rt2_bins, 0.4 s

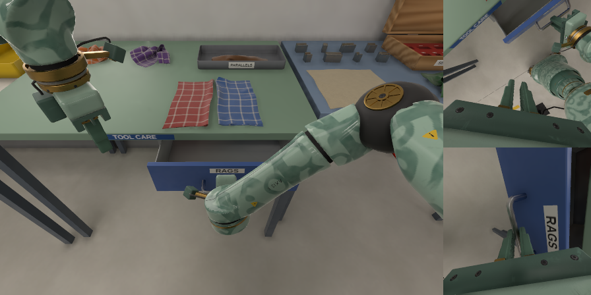R 514 -11 759, 65 0 -76, 76 1 65, 12. L 459 219 1015, 0 0 -100, -74 -68 0, 13. Base. Head 0 46. Camera 187 0 1284, 69 0 -72, 0 -100 0

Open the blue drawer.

0 94 128 129 127 136 128 254 128 128 128 128 128 128 224 128 128 128 128 128
